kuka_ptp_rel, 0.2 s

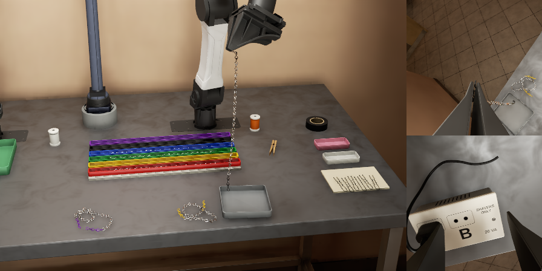R joints -2 29 71 84 86 1, 399 -297 965, -6 6 -100, 5 100 6, 75. L joints -17 11 53 76 58 102, 475 293 1236, 68 -35 -64, -73 -40 -56, 4. Camera 1634 78 1650, -88 12 -47, 14 99 0

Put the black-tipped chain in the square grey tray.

L: PTP_REL {A1 -2.16, A2 -0.10, A3 0.72, A4 -1.27, A5 0.39, A6 0.36}
L: GRIP(0.0)
